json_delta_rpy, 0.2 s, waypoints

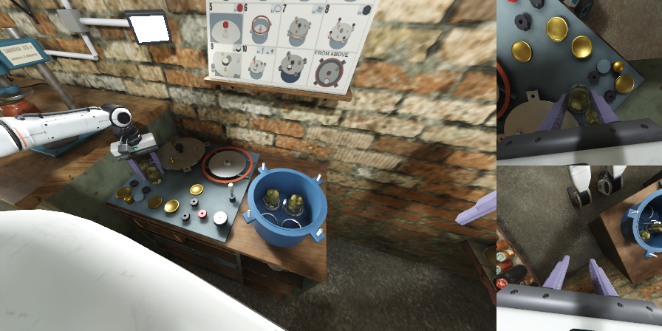R 421 -291 287, 0 0 -100, 51 86 0, 50. L 382 574 60, 0 0 -100, -81 58 -1, 57. Base. Head 25 46. Camera 143 34 567, 63 29 -72, 42 -91 0

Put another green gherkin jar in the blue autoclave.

{"left": {"position": {"x": -0.1, "y": -2.2, "z": 23.0}, "grip": 0.35}, "base": {"forward": -0.1, "left": 0.0, "turn_left": 0.0}}
